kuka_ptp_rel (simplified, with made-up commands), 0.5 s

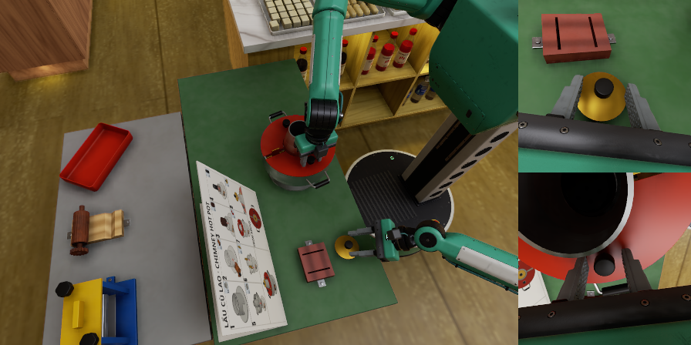R joints 111 8 -121 85 -65 65 154, 608 20 169, 1 1 -100, -100 -4 -1, 42. L joints 37 69 -67 122 -164 35 57, 562 275 49, 74 -33 -59, -40 -92 0, 52. Torso joints 633. Base. Camera 901 445 970, -14 -47 -87, -95 32 -2

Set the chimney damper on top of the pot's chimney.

R: PTP_REL {A1 -0.07, A2 -0.08, A3 -0.02, A4 -0.03, A5 -0.05, A6 -0.06, A7 0.06}
L: PTP_REL {A1 -2.66, A2 -2.27, A3 2.64, A4 -2.10, A5 0.18, A6 -0.17, A7 -2.12}
